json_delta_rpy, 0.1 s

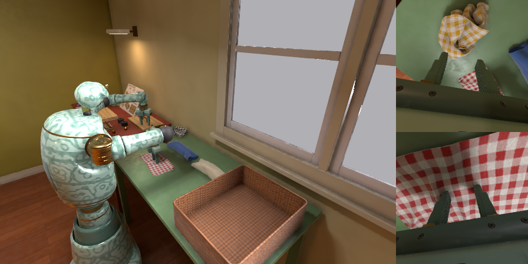R 443 22 14, 0 0 -100, -5 -100 0, 42. L 513 302 176, 0 0 -100, 64 -77 0, 49. Base. Camera -78 -1149 819, 55 72 -43, 80 -61 0

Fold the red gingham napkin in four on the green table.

{"right": {"position": {"x": 0.6, "y": -0.1, "z": 8.1}}}
